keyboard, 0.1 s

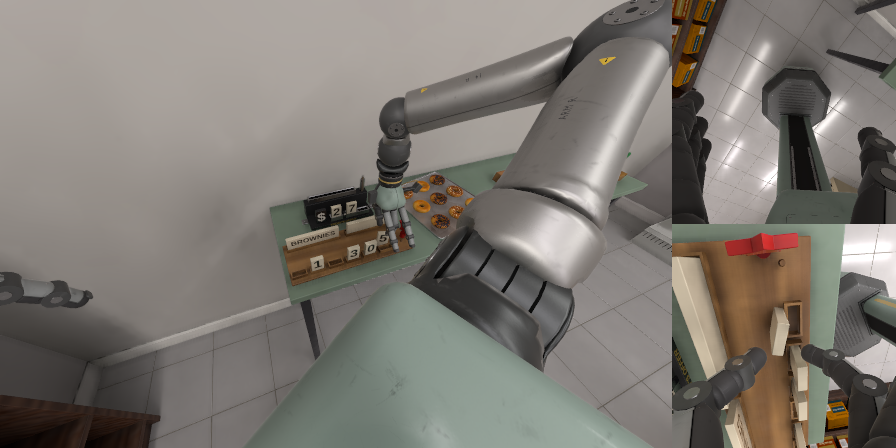R 143 485 455, 4 99 -12, 35 -12 -93, 29, tips 0 -24 144, 23 102 129, 0 23 147, -23 100 131. L -335 228 55, 0 100 0, 67 0 74, 126, tips 0 76 145, 23 -74 147, 0 -74 147, -23 -74 147. Base. Head -48 46. Camera 578, 0 72 69, 100 0 0

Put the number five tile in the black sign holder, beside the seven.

R> f1 e2 x1
